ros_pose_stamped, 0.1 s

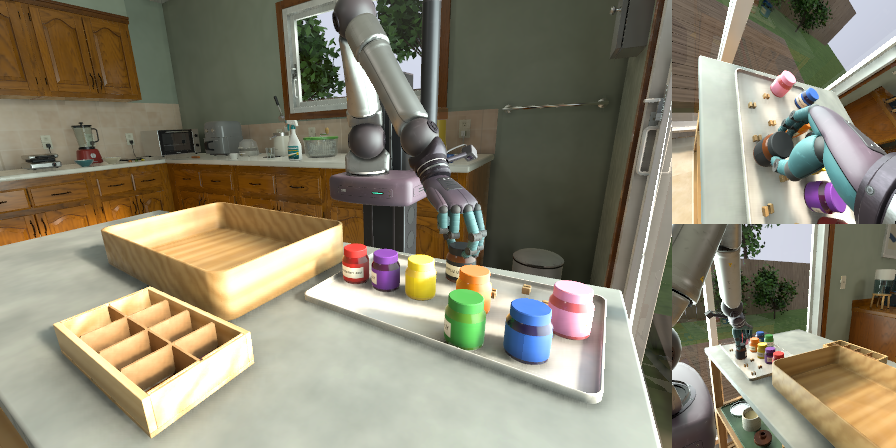R 394 387 72, 5 6 -100, 62 78 8, 37, tips 15 23 124, 24 75 125, 6 75 125, -10 41 64, -21 39 58. Base. Camera 1013 546 298, -78 -56 -27, -57 82 -5
pose: {position: {x: 0.3936, y: 0.3872, z: 0.0716}, orientation: {x: 0.330, y: 0.943, z: 0.037, w: 0.011}}
gripper: {position: 0.0374}
thumb: {thumb_x: 0.0152, thumb_y: 0.0227, thumb_z: 0.1236}
index: {index_x: 0.0239, index_y: 0.0754, index_z: 0.1254}
middle: {middle_x: 0.0064, middle_y: 0.0748, middle_z: 0.1246}
ring: {ring_x: -0.0099, ring_y: 0.0405, ring_z: 0.0638}
little: {little_x: -0.0211, little_y: 0.0389, little_z: 0.0575}
base: {forward: 0.0000, left: 0.0000, turn_left: 0.000}

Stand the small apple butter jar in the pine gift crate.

pose: {position: {x: 0.4003, y: 0.3830, z: 0.1093}, orientation: {x: 0.331, y: 0.943, z: 0.038, w: 0.011}}
gripper: {position: 0.0224}
thumb: {thumb_x: 0.0192, thumb_y: 0.0565, thumb_z: 0.1117}
index: {index_x: 0.0217, index_y: 0.0554, index_z: 0.1204}
middle: {middle_x: 0.0054, middle_y: 0.0578, middle_z: 0.1196}
ring: {ring_x: -0.0099, ring_y: 0.0405, ring_z: 0.0609}
little: {little_x: -0.0202, little_y: 0.0400, little_z: 0.0546}
